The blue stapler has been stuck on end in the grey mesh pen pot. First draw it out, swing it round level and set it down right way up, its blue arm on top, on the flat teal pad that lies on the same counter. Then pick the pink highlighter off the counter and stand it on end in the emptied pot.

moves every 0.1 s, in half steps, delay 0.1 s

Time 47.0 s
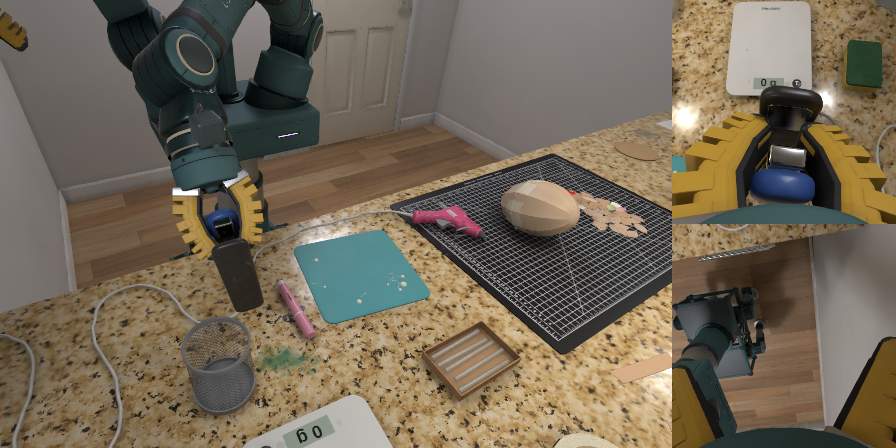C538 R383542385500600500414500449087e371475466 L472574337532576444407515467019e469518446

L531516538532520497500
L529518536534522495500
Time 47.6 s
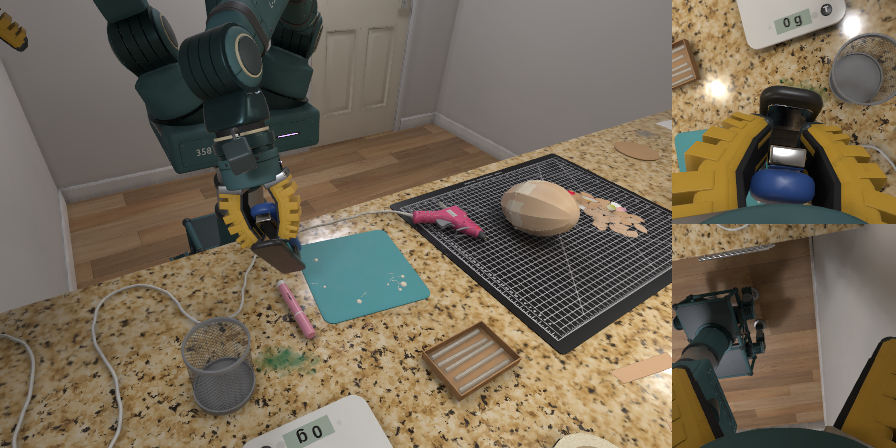C538 R383542385500600500414500449087e371475466 L482580349526591467404527497019e481517447

L528528538532522497500
L529532539534522495500
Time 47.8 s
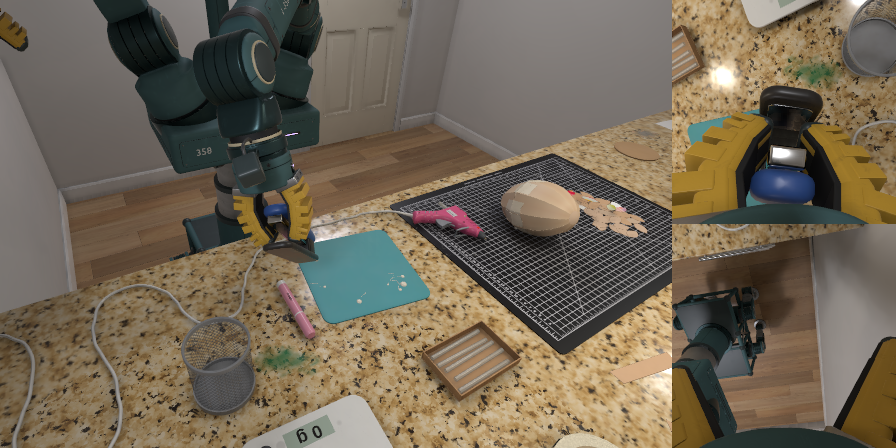C538 R383542385500600500414500449087e371475466 L485583353526594476404528507019e483518446

L531532538534520495500e524524491
L531536538534522495500
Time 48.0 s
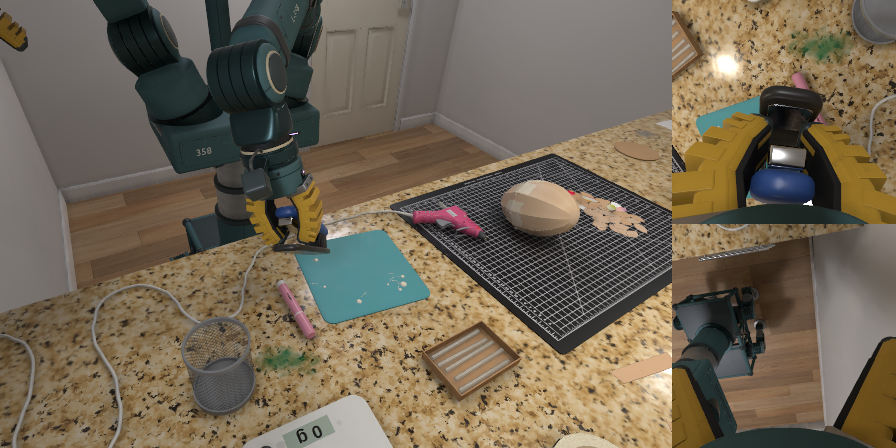C538 R383542385500600500414500449087e371475466 L488586357525596485406528518019e485520446

L531538538534522495500
L528540538534522495500
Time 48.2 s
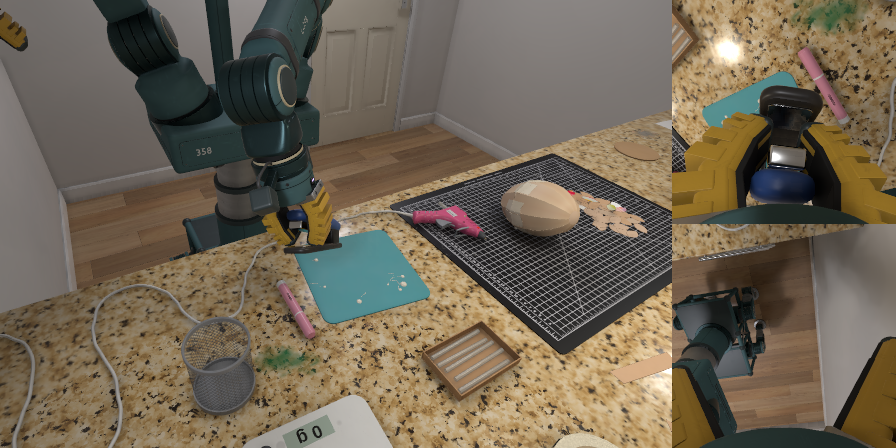C538 R383542385500600500414500449087e371474466 L491590361526596495408527529019e488523445

L528542538534520495500
L529542536532520497500
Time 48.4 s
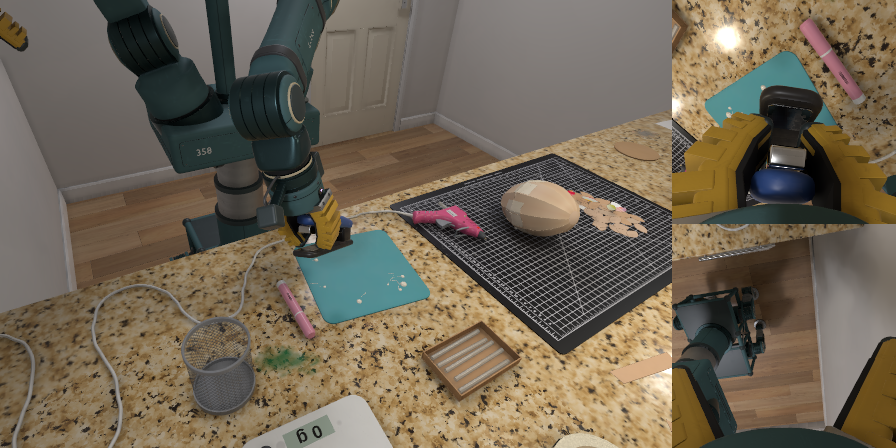C538 R383542385500600500414500449087e371474466 L494594365528596504411524540019e489525444

L529544536534522495500
L529548539534522495500
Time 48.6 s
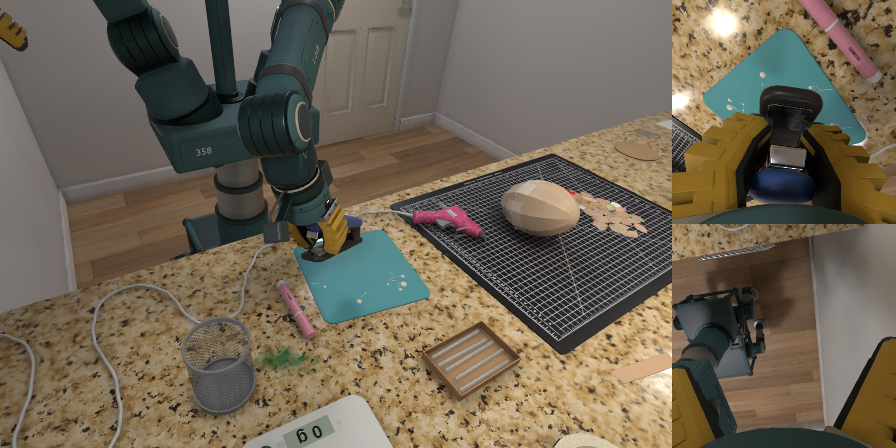C538 R383542385500600500414500449087e371474466 L497598368530595513415520548019e490528443

L528550538532520494500
L531554538534522495500
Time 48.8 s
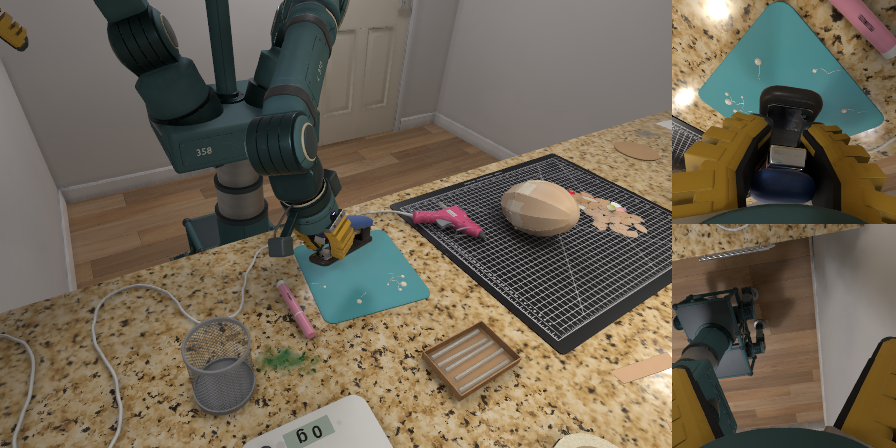C538 R383542385500600500414500449087e371474466 L500603372533592522419515557019e491532442

L528556535531520495500
L525558530525516496500
